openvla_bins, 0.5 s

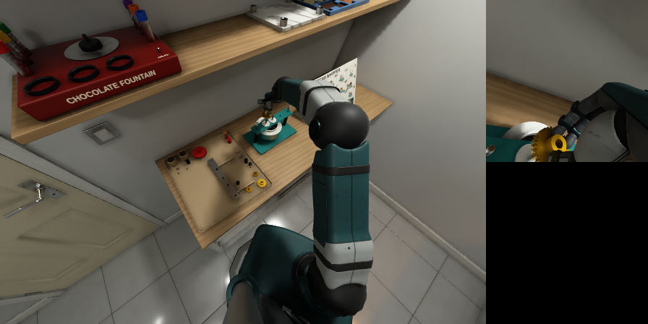R 128 -260 836, 0 54 84, -9 -84 53, 13, tips 15 30 124, 24 58 125, 6 56 125. Base. Head 26 58. Camera 782, 0 -53 -85

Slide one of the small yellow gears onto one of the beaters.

129 129 131 128 129 129 1 128 127 129 128 128 128 129 129 128 128 128 128 128 128
